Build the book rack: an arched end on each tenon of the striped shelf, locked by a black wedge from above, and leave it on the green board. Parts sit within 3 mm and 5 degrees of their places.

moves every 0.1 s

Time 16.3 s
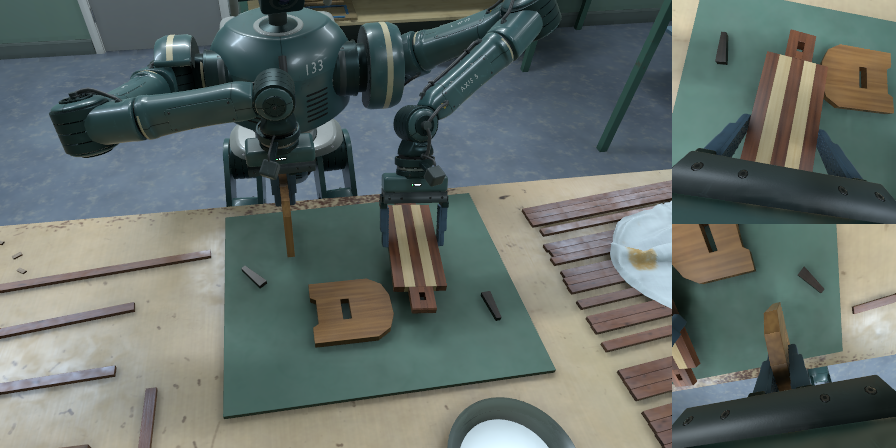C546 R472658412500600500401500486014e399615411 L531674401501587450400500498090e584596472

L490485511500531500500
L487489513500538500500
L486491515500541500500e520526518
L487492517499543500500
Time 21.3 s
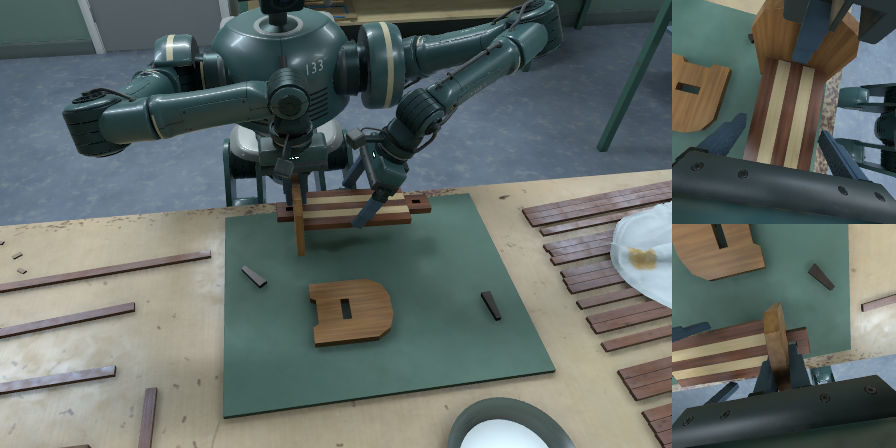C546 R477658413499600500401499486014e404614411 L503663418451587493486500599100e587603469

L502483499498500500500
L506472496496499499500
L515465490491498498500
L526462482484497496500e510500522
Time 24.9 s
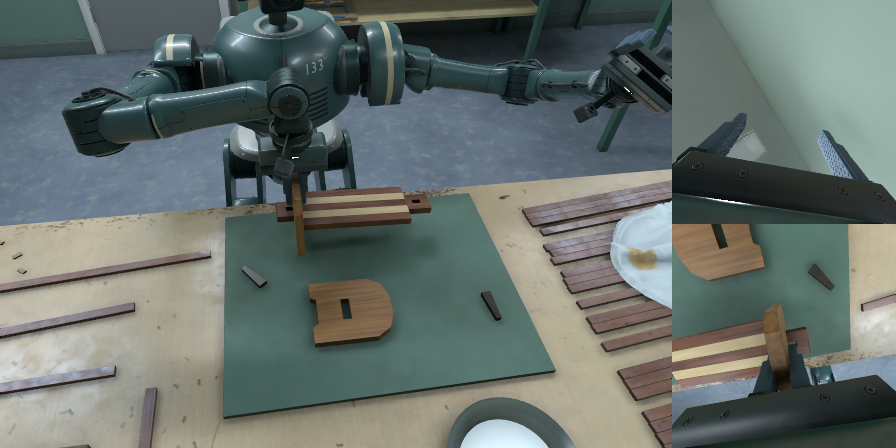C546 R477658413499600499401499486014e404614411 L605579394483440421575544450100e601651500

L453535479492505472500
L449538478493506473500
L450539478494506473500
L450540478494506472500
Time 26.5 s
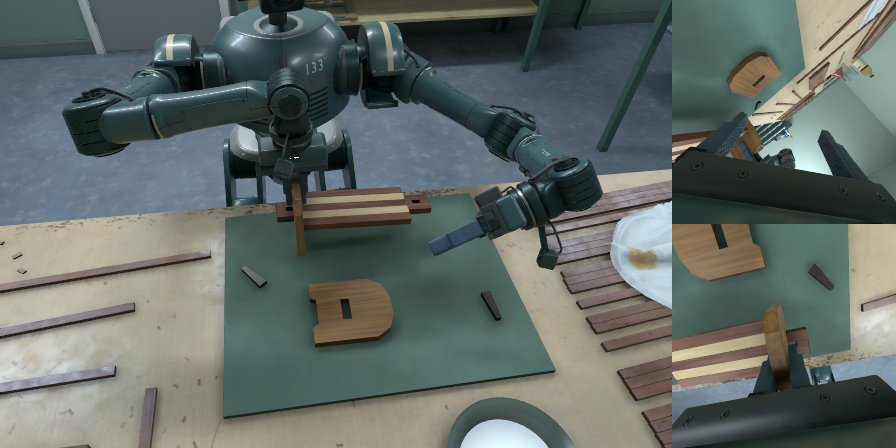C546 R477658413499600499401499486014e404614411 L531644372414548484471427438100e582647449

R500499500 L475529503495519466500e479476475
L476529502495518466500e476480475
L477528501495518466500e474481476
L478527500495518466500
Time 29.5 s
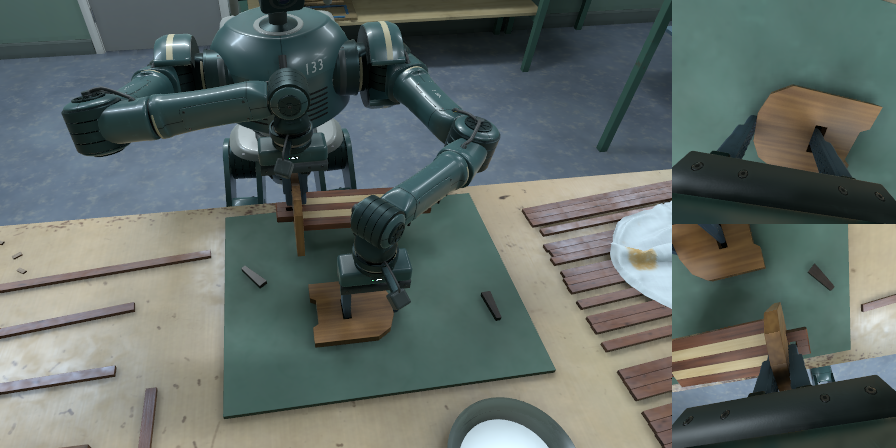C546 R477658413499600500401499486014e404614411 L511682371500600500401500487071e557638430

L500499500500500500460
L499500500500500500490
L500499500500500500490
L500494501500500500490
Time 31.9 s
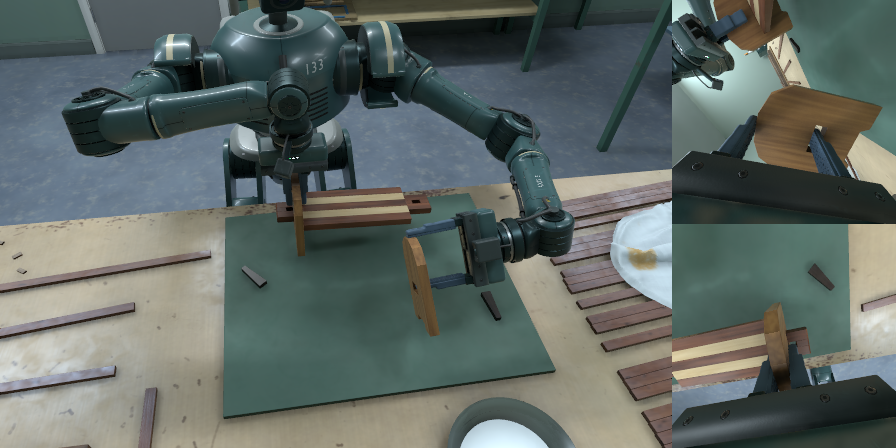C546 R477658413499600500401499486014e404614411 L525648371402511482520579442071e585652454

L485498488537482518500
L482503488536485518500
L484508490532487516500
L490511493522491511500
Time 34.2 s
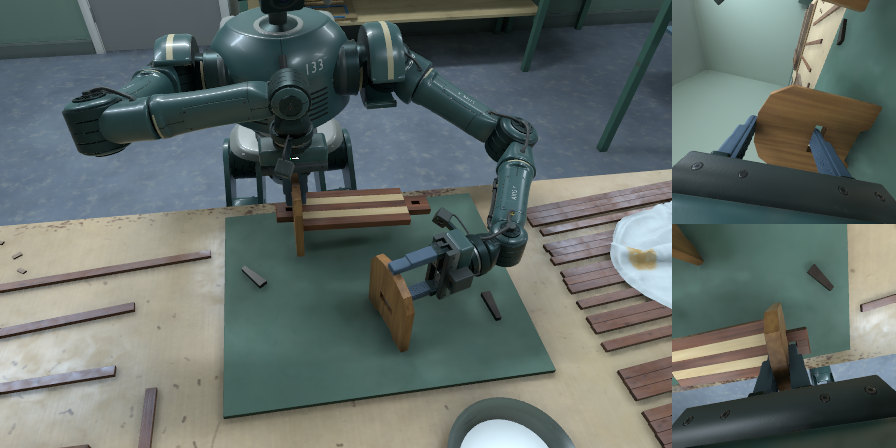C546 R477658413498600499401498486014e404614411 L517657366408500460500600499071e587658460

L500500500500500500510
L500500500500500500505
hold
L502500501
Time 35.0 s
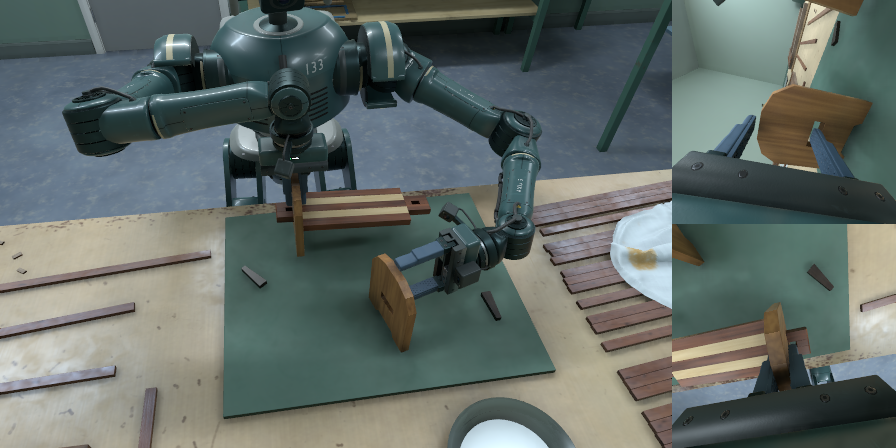C546 R477658413498600499401498486014e404614411 L520657367409507460507600503076e589656461

L504494503509500480500
L501491501511501474500
L500491500513501470500
L500492500514500468500
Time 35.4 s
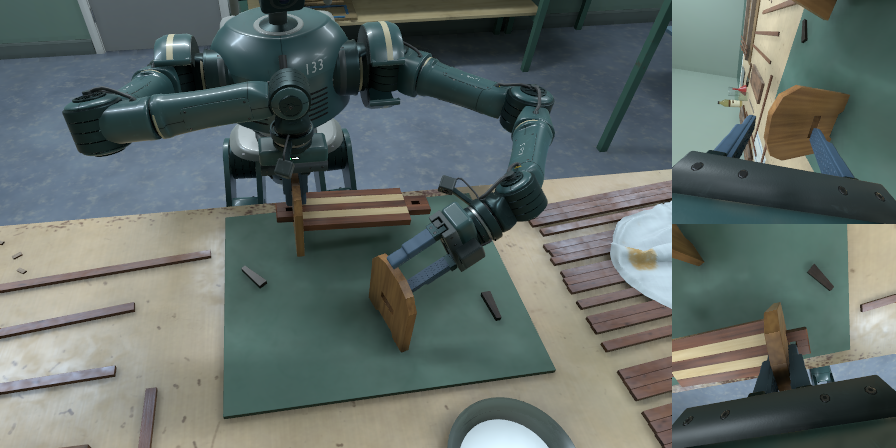C546 R477658413498600499401498486014e404614411 L520653368420549466546587519076e589638458

L500493500514499469500
L499497499514499469500
L498502498514500468500
L497506499513500468500
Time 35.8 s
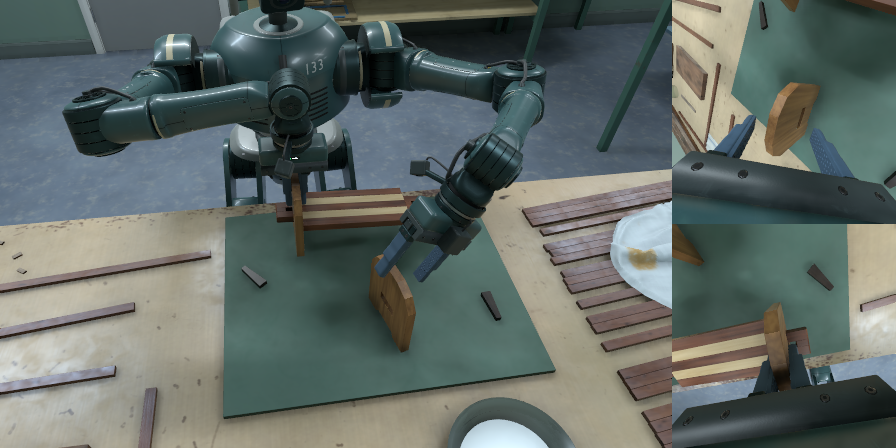C546 R477658413498600499401498486014e404614411 L520653367448583478576556533076e578620447

L496507499513500468500
L496506499513500471500
L496505499511500475500
L498503499508500482500
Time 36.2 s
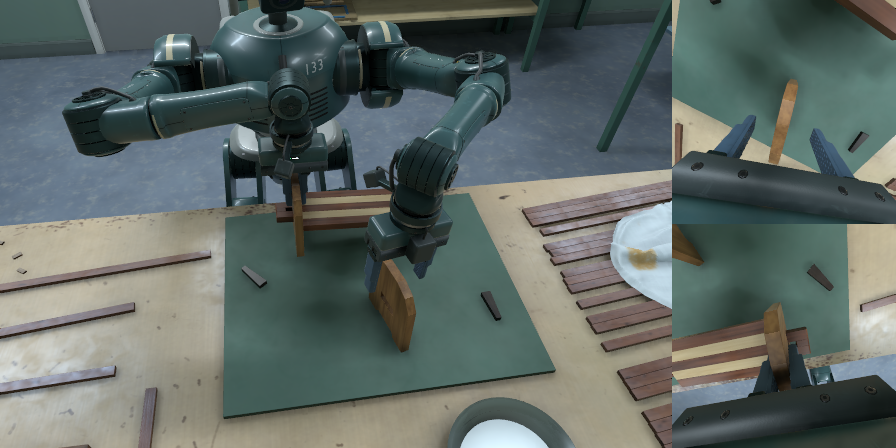C546 R477658413498600499401498486014e404614411 L518656367493600497592508539076e558611435

L499502500505500489500
L500501500502500495500
hold
hold
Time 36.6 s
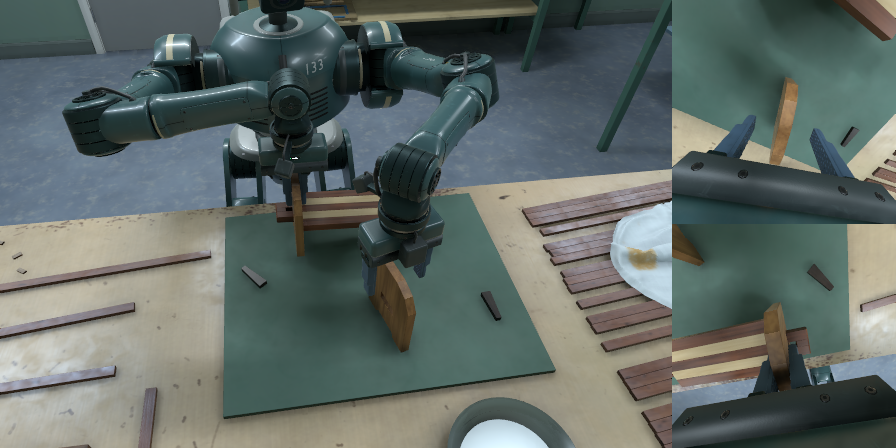C546 R477658413498600499401498486014e404614411 L518656366500600500592500540076e551610433

hold
hold
hold
hold
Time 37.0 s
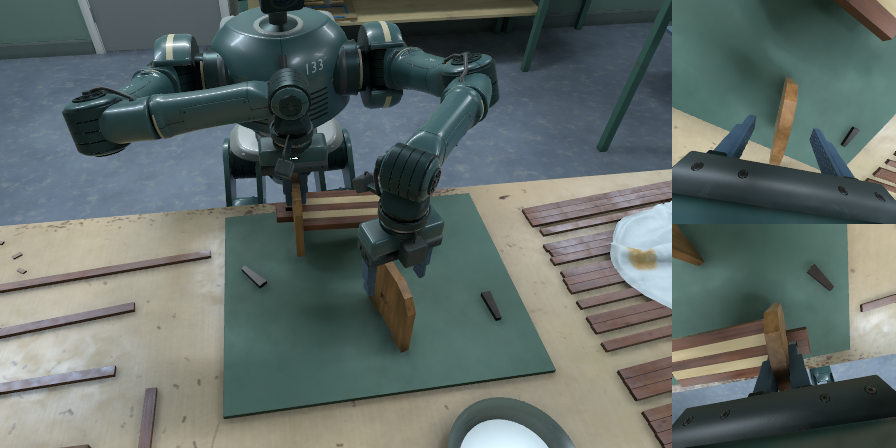C546 R477658413498600499401498486014e404614411 L518656366499600500592501540076e552610433

L498507500500500499460
L497514499500500499460
L497515499500499499460e499503498
L499512499500499500460e500501500
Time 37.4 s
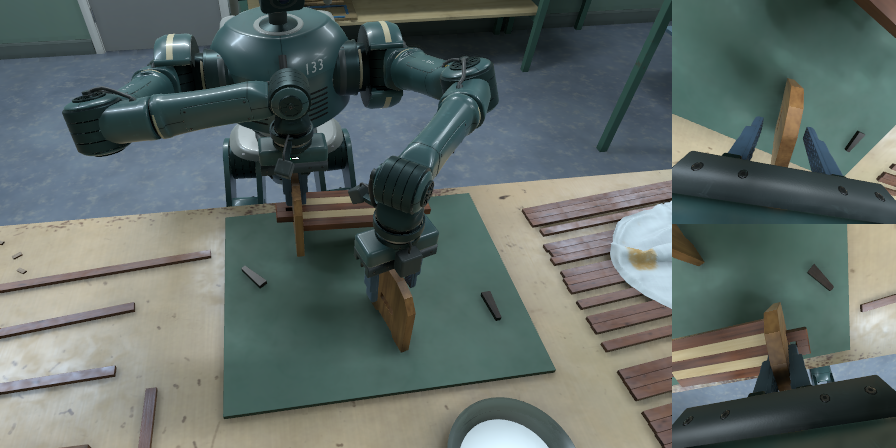C546 R477658413498600499401498486014e404614411 L517661366501600500591499541052e551611432

L500507500500500500460
L500502500500500500460
L500500500500500500461
hold
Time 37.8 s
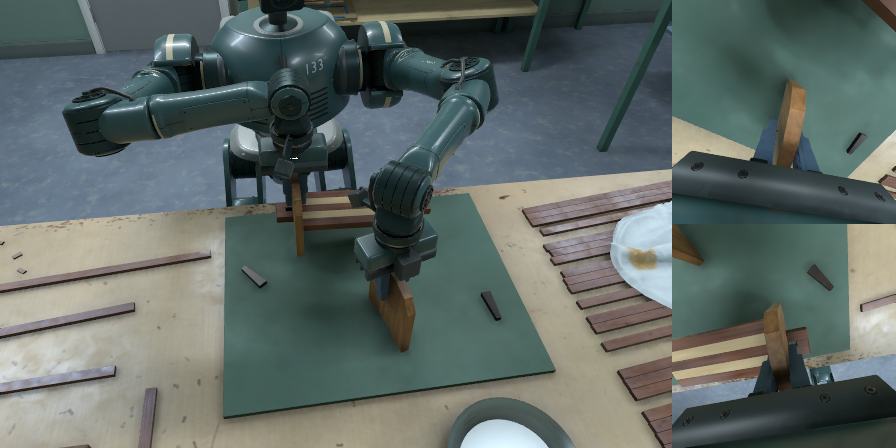C546 R477658413498600499401498486014e404614411 L517662366501600500591499540020e551611432

hold
hold
L500496500
L502493501
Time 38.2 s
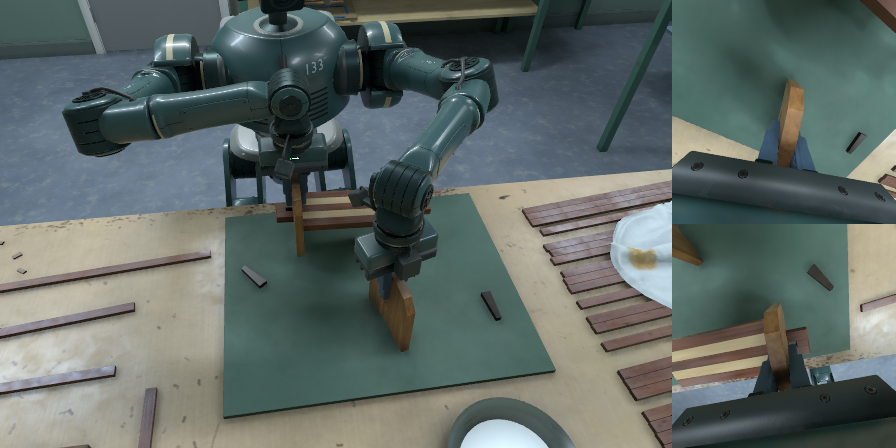C546 R477658413498600499401498486014e404614411 L517662366501600500591499540014e551611432

L509489506500502500500
L519489511500503500500
L532491518500504500500
L543494524500505501500
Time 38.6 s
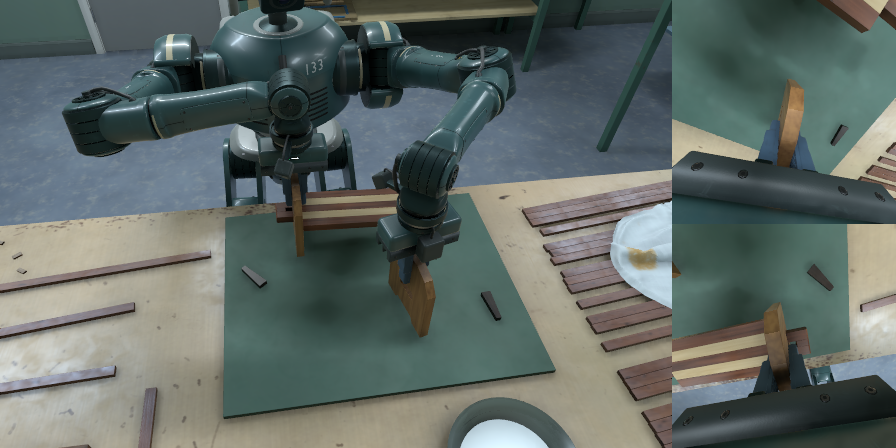C546 R477658413498600499401498486014e404614411 L525658371501600500593499536014e559609437

L549497528500506501500
L549499530501506500500
R500499500500500498500 L544500533501506500500
R500499500500500497500 L537500536500506500500
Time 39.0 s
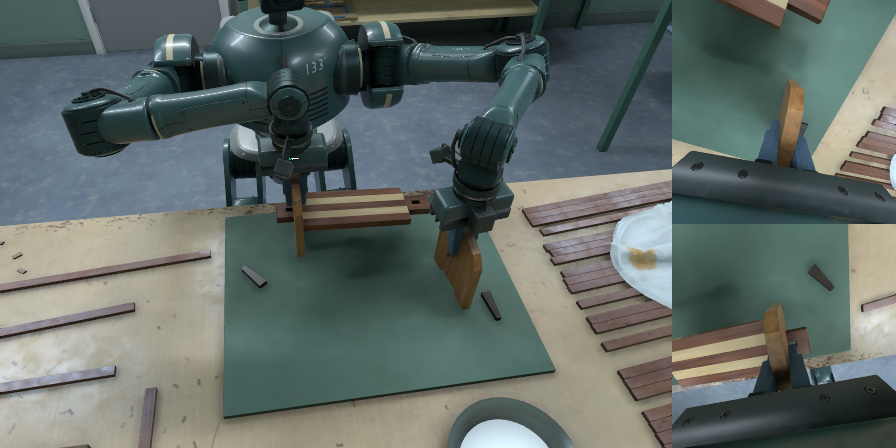C546 R477658413499600499401499486014e404614411 L546658384500600500596500528014e578610451

R500499500501500497500 L524499542500506500500
R499498501501500496500 L511500549501505500500
R499498500500500496500 L500500554501505500500e524506539
R499499500500500497500 L493500556501505501500e520505538
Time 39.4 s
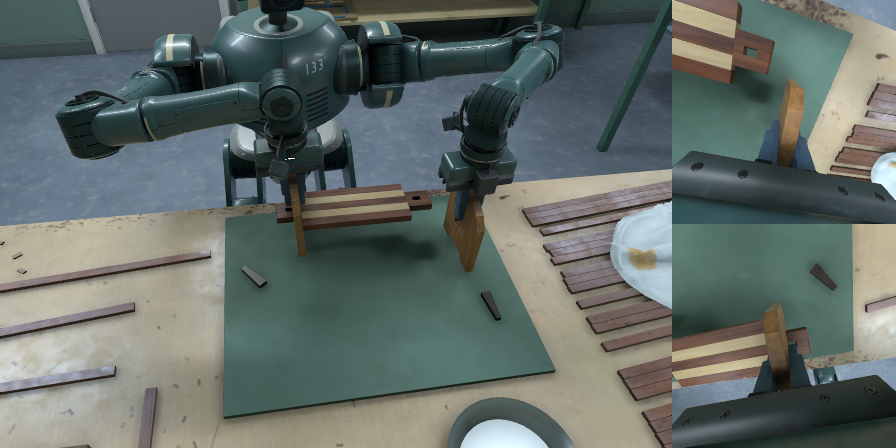C546 R477658413503600500401503486014e401615411 L553658405500600499598500519014e591613469

L489500549501504501500
L487500539501503500500
L486499525
L486497512501501500500
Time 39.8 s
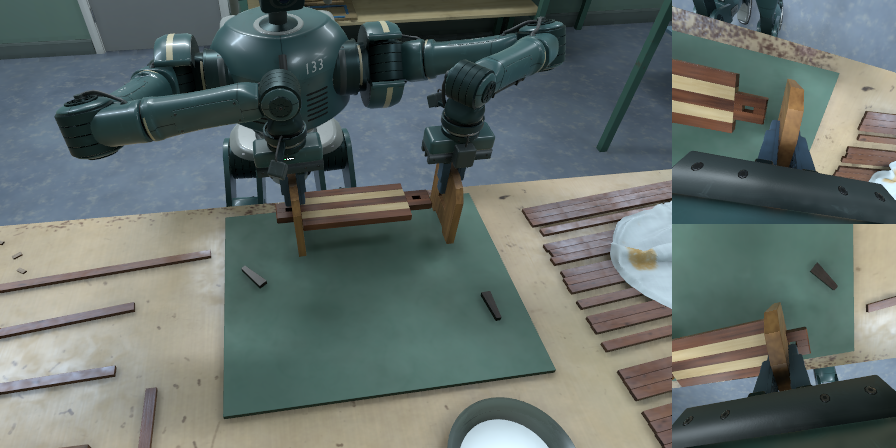C546 R477658413504600500401504486014e401615410 L548658422500600500599500515014e596616479

L489498504
L493499500
L496499499
hold
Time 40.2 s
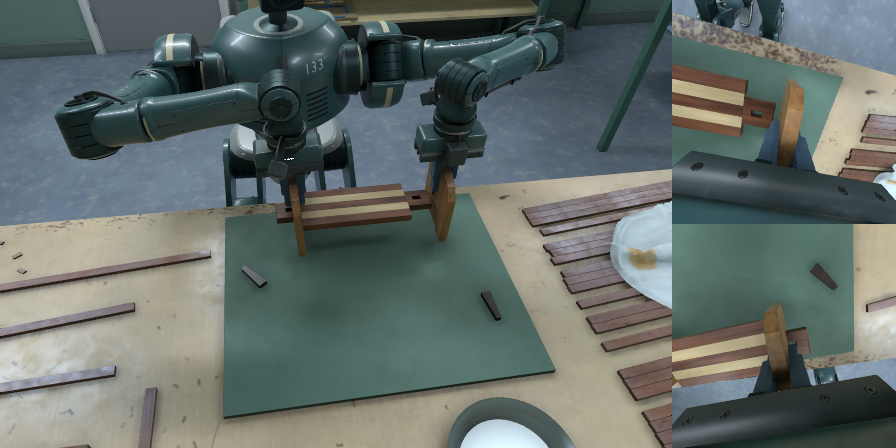C546 R477658413504600500401504486014e401615410 L545657423500600501599500514014e595614477

hold
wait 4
L500500501499500500500
L498501502499499500500
L496501502498499501500
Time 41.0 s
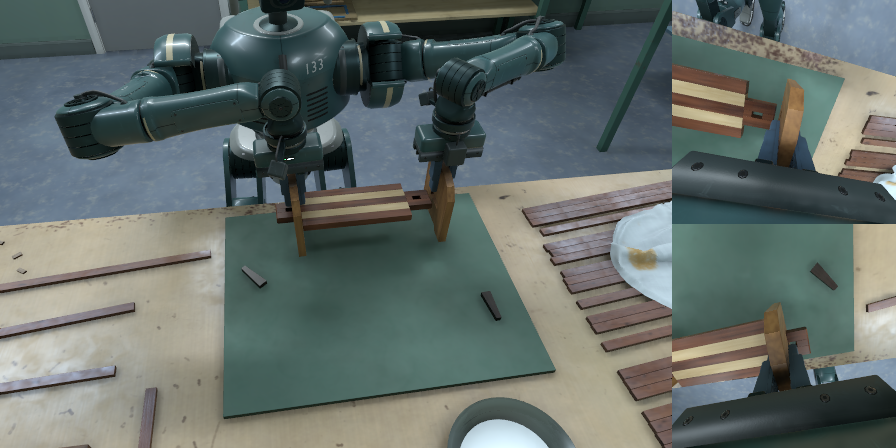C546 R477658413504600500401504486014e401615410 L544658423500600499599501515014e595615477

L496502502
L497501501499499500500
L496500500
L495499500
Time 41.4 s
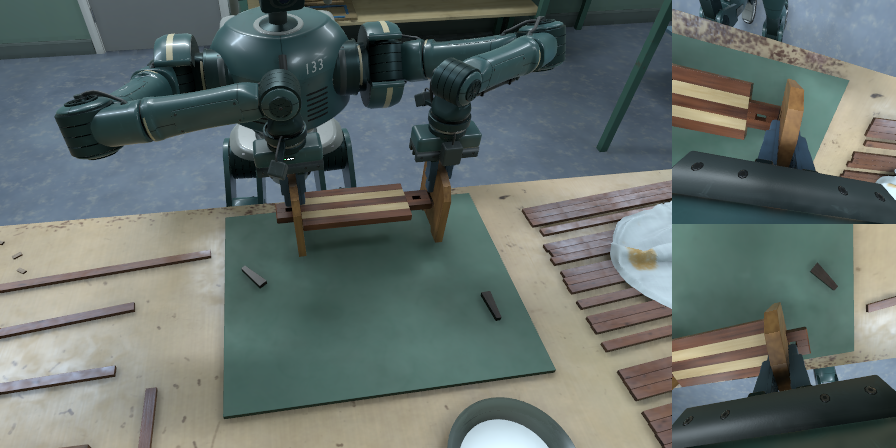C546 R477658413504600500401504486014e401615410 L542658423499600498599501516014e595615477

L495500500
L495500499
L495499499
R501498501 L495499499
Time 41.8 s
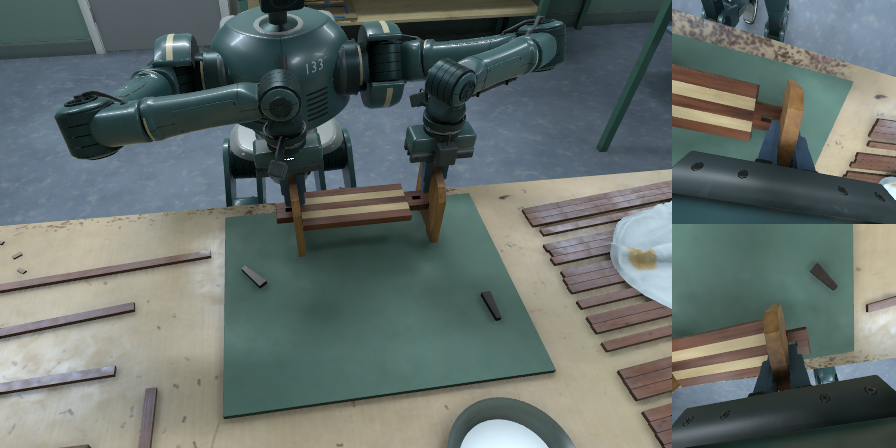C546 R477658413504600500401504486014e401615410 L540658423499600498599501516014e594614476

R503498501 L495499500
R505499501 L495499500
R505499501 L495499499
R505499501 L495499499
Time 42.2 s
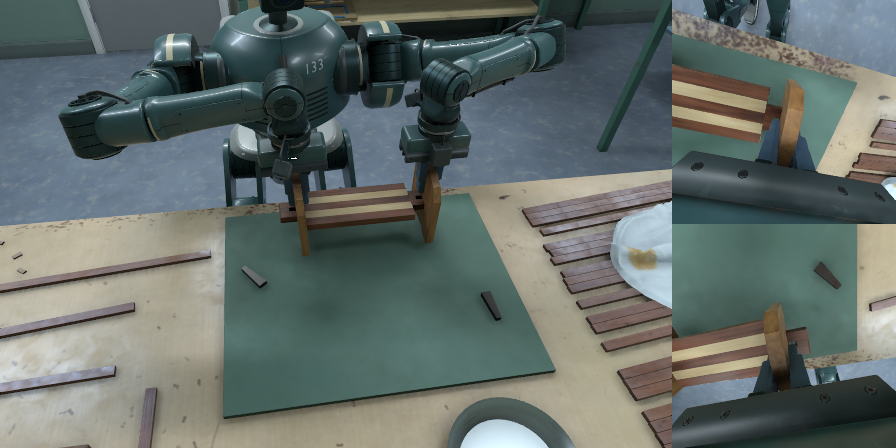C546 R479658413504600500401504486014e403615410 L538658423499600498599501516014e593613474

R505499501 L495499499
R505499501 L495500499
R504499501 L494500499
R504499501 L494499499
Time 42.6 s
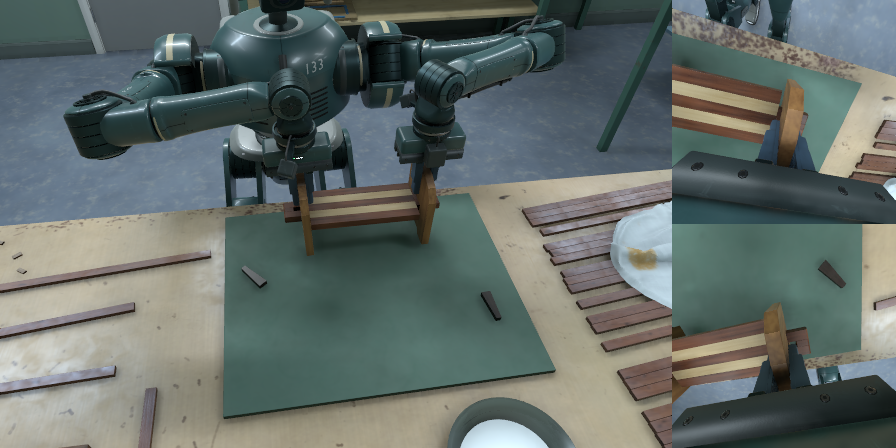C546 R481659413504600500401504486014e405615410 L536658422499600498599501516014e592612472

R505499501 L495499499e497495498
R504499501 L496499500
hold
hold
hold
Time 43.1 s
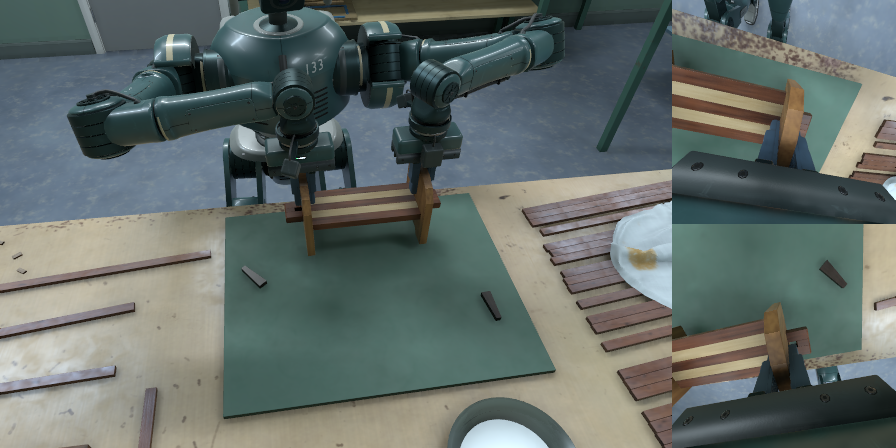C546 R481659413503600500401503486014e406615410 L535658422500600498599500516014e591611472

R503499501500500499500 L498500499500500502500
R503501501500500500500 L498501499
R503504501500499500500 L498503500
R503507501 L497505500
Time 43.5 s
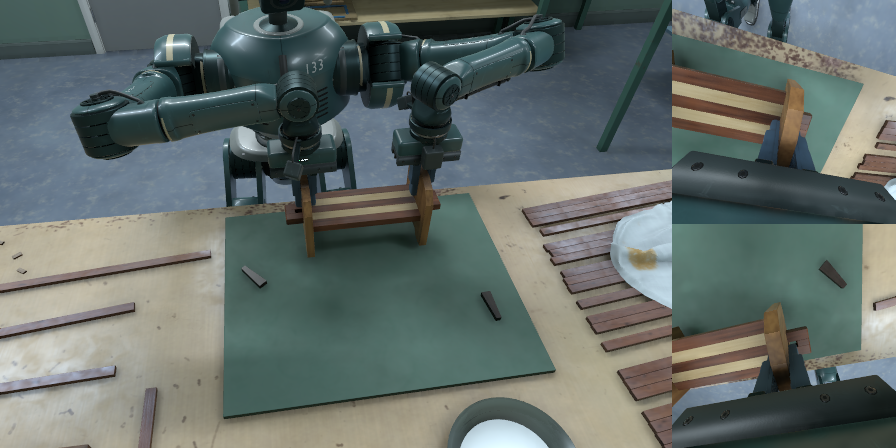C546 R481660413501600500401501486014e407615410 L535660422500600499599500516014e591611472

R502508502 L498506500
R502508502 L498506500
R502506501 L498505499
R501504501 L498503499
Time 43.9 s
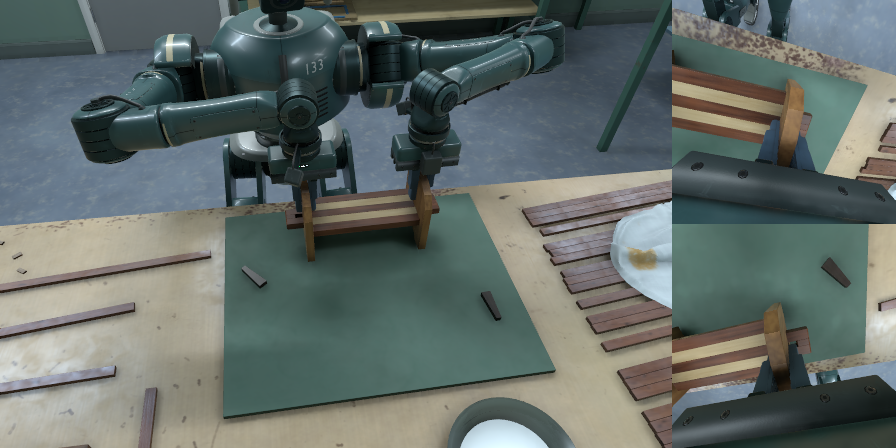C546 R481663413501600500401501486014e407617410 L535662422500600499599500515014e592612471

R501503501 L499501499500500502500
hold
L499501500
hold
R502504501500500499540 L498501500500499501540
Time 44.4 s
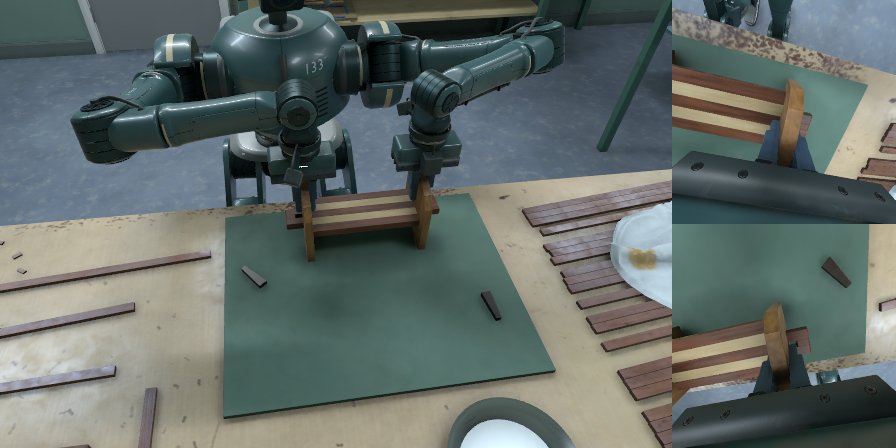C546 R481663413501600500401501486014e407617410 L535662422499600499599501515014e592613471

R502504501500500499540 L498502500500499501540
R501503500500500500540 L500501500500500501540
R499500500499500500540 L501500500500500501538
hold
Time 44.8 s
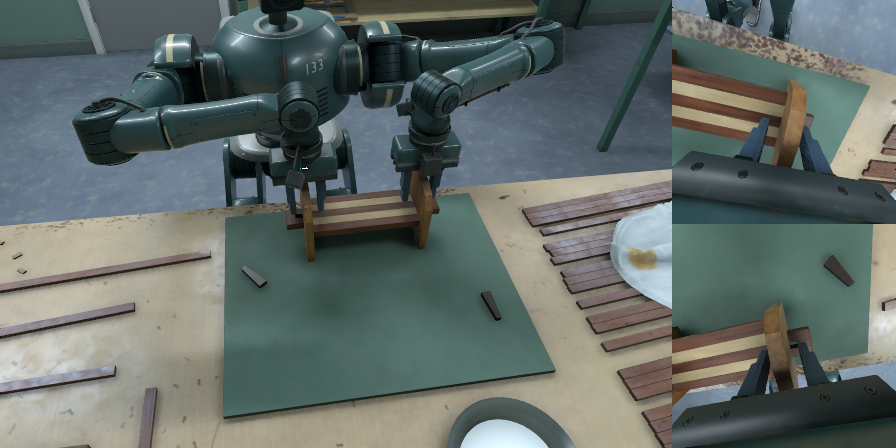C546 R482664413501600500401501486040e407617409 L534663422498600499599502516041e592613471

hold
hold
hold
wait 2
R500499500 L500499500
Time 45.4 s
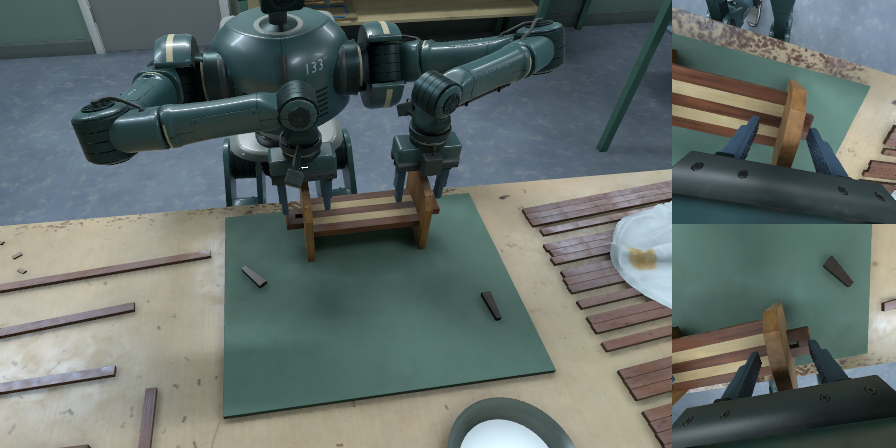C546 R482664414502600500401502486066e407617409 L534663422498600499599502516066e592613471

R500494500 L500495500
R500487500 L500488500
R500477500 L500478500
R500467500 L499469499
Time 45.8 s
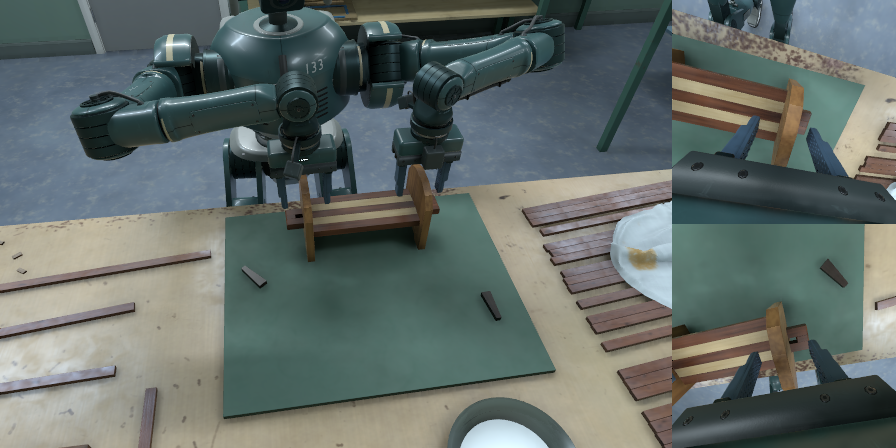C546 R482658413502600500401502486066e407615410 L535657422498600499599502516066e592611472

R496465499501504500500 L498465497499499502500
R491469496501511500500 L497465492499497505500e495487502
R482480490500524500500e483486507 L495471481498493511500
R473493486500535500500e473490507 L491479470496488519500
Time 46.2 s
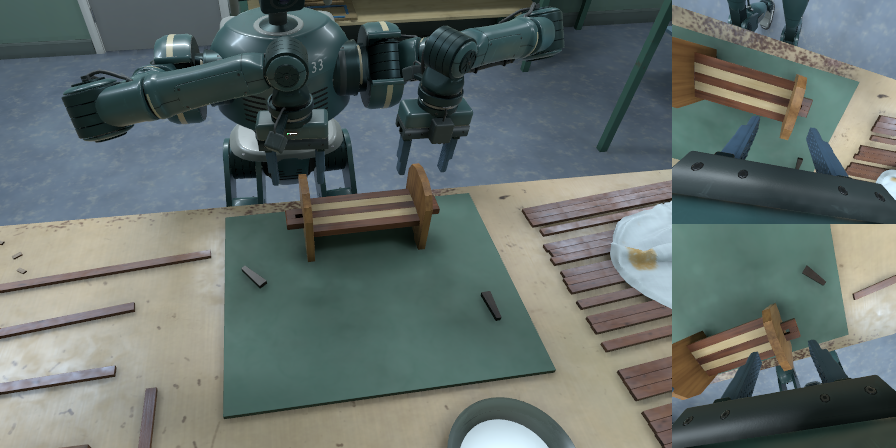C546 R479646412502600500400502498066e404608413 L534644419492600498598508519066e589607472

R466503483501544500500 L488487460494484525500
R461508481501550500500 L487490453493482529500
R460510480501551501500 L488491455494482528500
R462511480501551501500 L490492460495484524500
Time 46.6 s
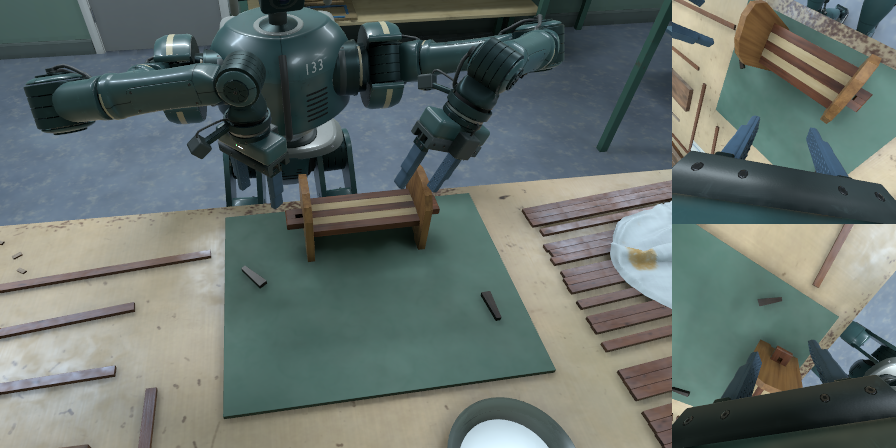C546 R461648403501600500428501570066e388608416 L528637399454587482576550541066e591612470

R469514481501552500500e473501510 L493495471496489517500
R478519483500552500500 L496497483497493511500
R490526486500552501500 L499498493
R501533488501552501500 L500500498499499502500
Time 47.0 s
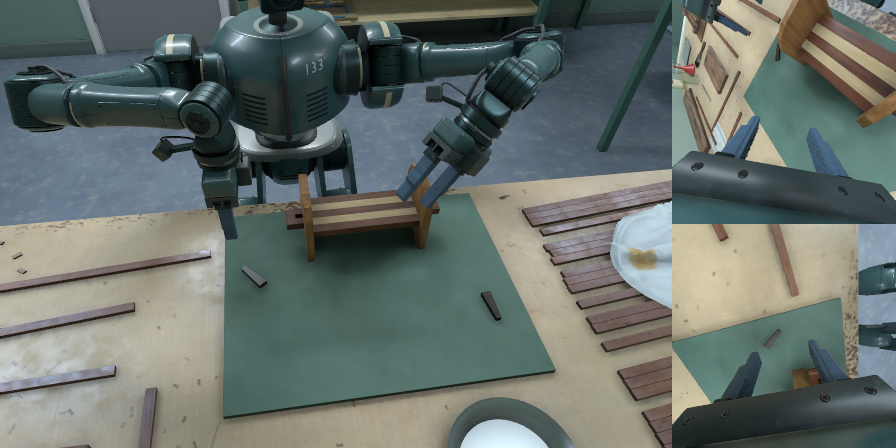C546 R451656396501600500499500600066e380609419 L526635391441576472561564547066e592615469

R508537489501550500500
R510538490500545500500e510507493
R508534492500534500500e508506494
R506529495500523500500
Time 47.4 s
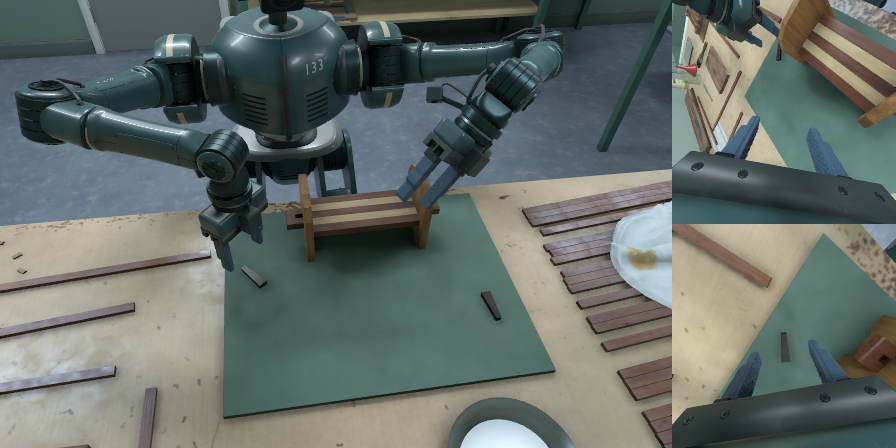C546 R454673392500600501561499580066e384613416 L526636390441575472560565547066e592615469

R503520498500511500500
R501512500
R500505500500500499500
hold
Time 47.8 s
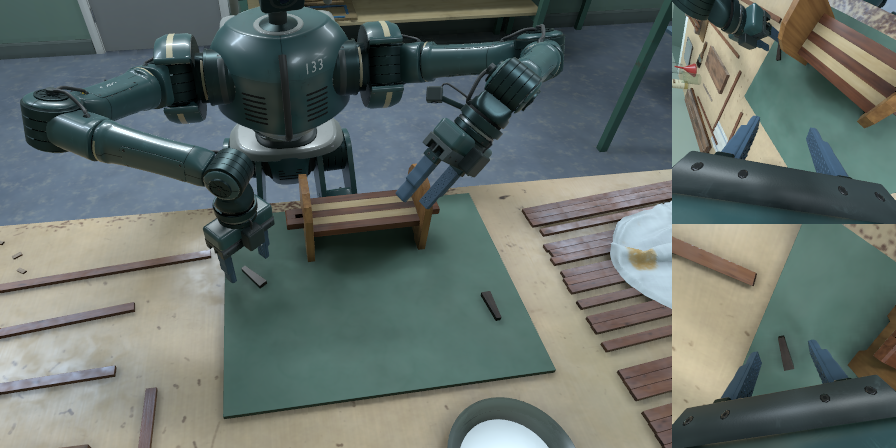C546 R455679391500600501568499573066e385615415 L526636390441576472560565547066e592615469

R500500500500500500500
hold
hold
hold
hold
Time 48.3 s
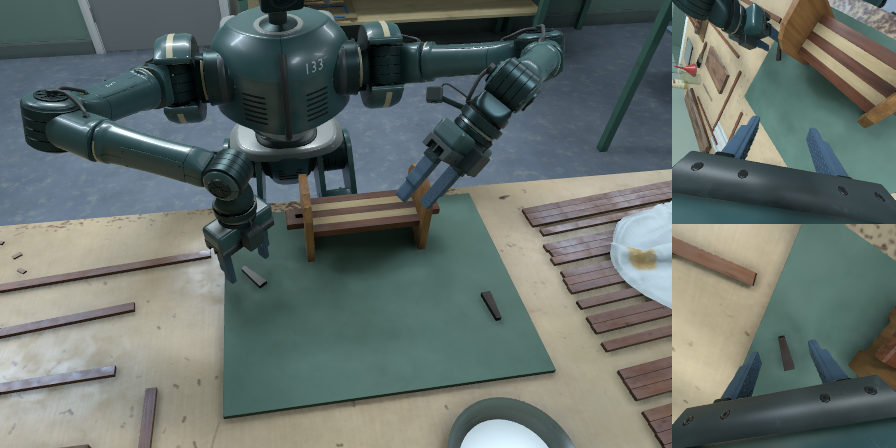C546 R455679391500600501568499573066e385615415 L526636390441576472560565547066e592615469

R500504501499501500460
R499509501499501500460
R499511500499500500460
R500510500500500500460
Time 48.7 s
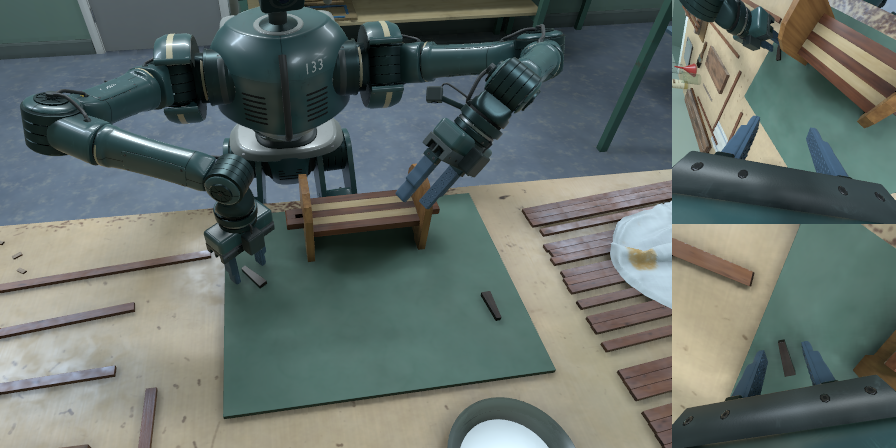C546 R455682392500600500569500572044e384616414 L526636390441576472560565547066e592615469

R500505500500500500460
R500501500500500500461
R500500500
hold
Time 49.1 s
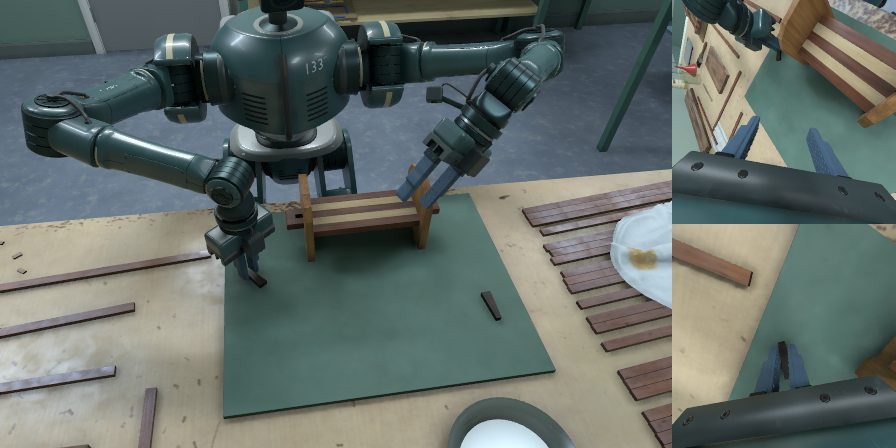C546 R455683392500600500569500572012e385617414 L526636390441576472560565547066e592615469

hold
hold
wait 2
R500495500
R501489500
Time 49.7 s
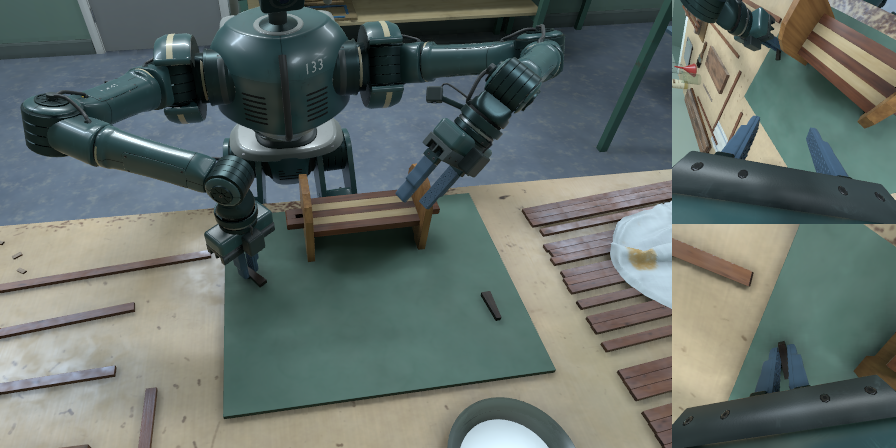C546 R455682392500600500569500572011e385617414 L526636390441576472560565547066e592615469

R507481500500497498500
R515476499501492494500
R528473497500484488500
R541473496500476483500
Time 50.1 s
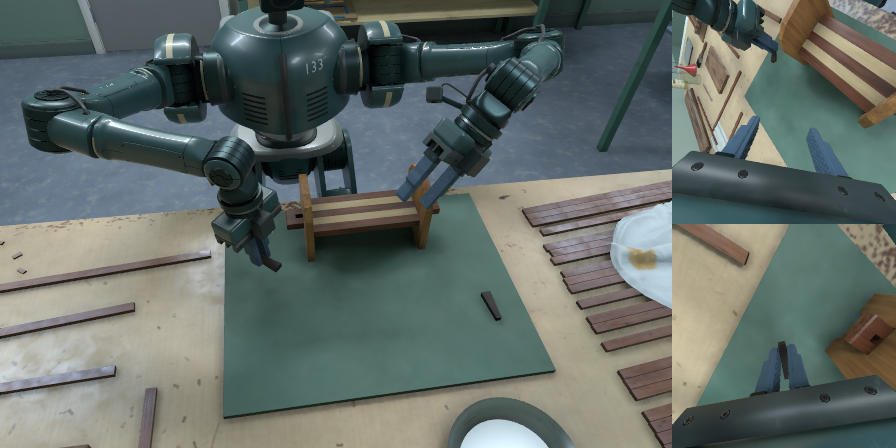C546 R462673391510600501559493581011e386615414 L526636390441576472560565547066e592615469

R551475496499471479500
R556477496499468477500
R558476496499466475500e525517490
R558476497499465475500
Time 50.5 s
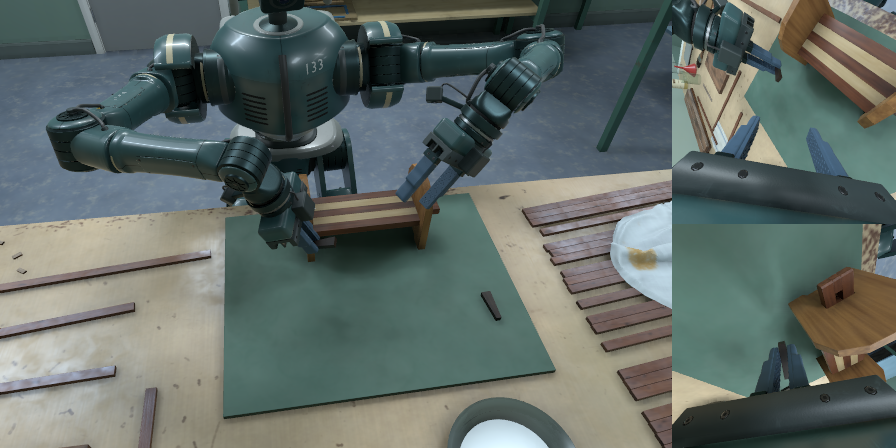C546 R489660389543589515503482598011e395621410 L526636390441576472560565547066e592615469

R557475498498465475500
R555476498498466475500
R549478498499469477500
R542481498499473480500
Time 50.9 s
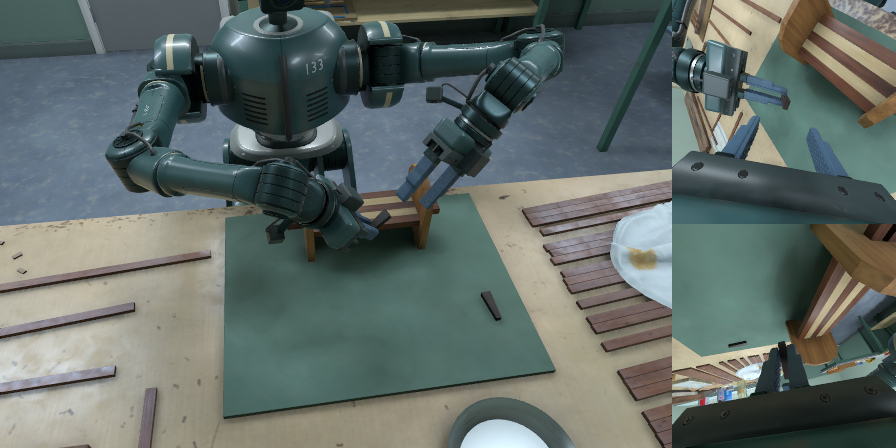C546 R512650388558571540451491587011e417629407 L526636390441576472560565547066e592615469

R530487499499481486500
R518492500499489491500
R507496499499495496500
hold
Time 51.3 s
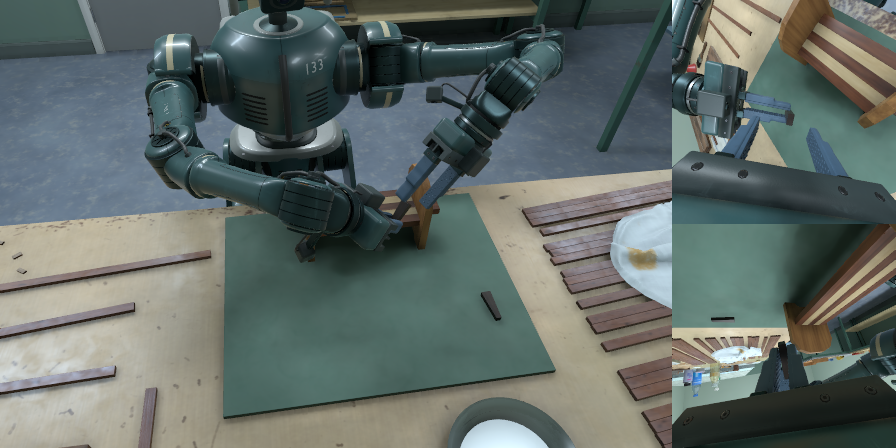C546 R518647388559565548438499578011e432630410 L526636390441576472560565547066e592615469

hold
hold
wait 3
L497506502500499500460
L495512503500498500460
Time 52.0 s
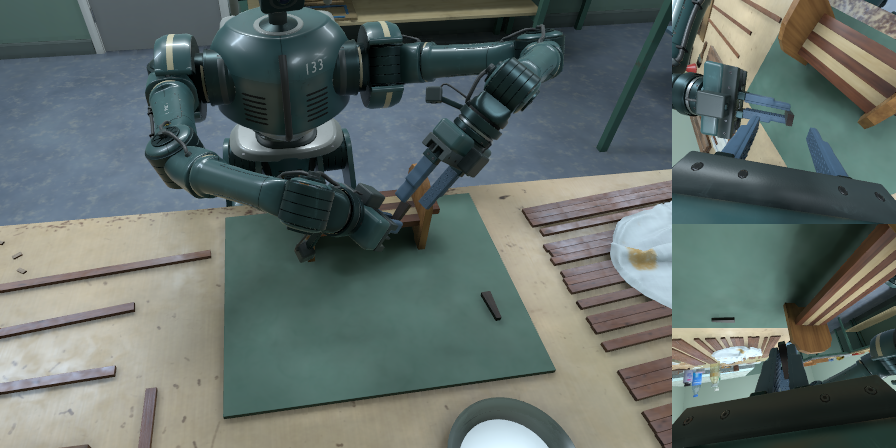C546 R518647388559565548438499578011e432629410 L525637391441575471560565547065e592616470

L494512501500498500460
L495509499500499500460
L497505499500500500460
L499501499500500500463
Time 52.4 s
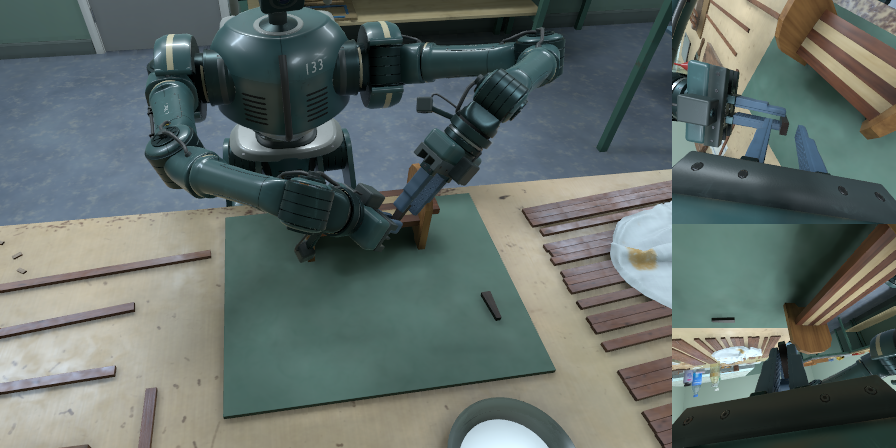C546 R518647388559565548438499578011e432629410 L523641391441575471559565548033e593617470

hold
hold
hold
hold
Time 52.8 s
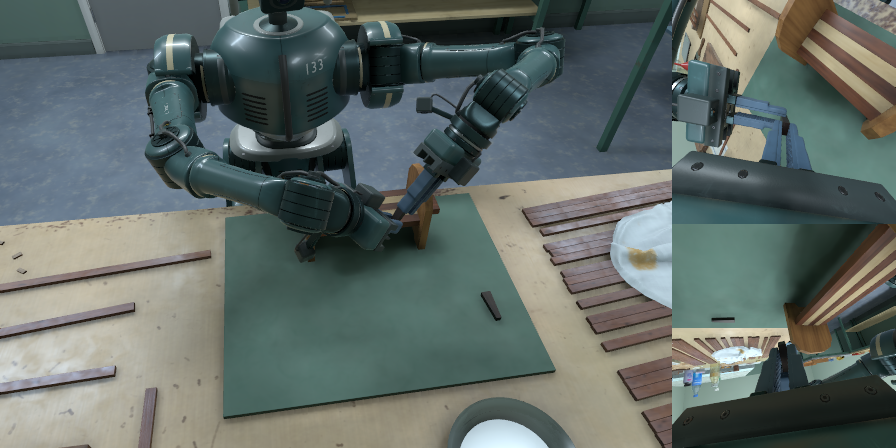C546 R518647388559565548438499578011e432629410 L523641391441575470559565548008e593617469

R500500500500500499517
hold
R500500500500500500500
hold
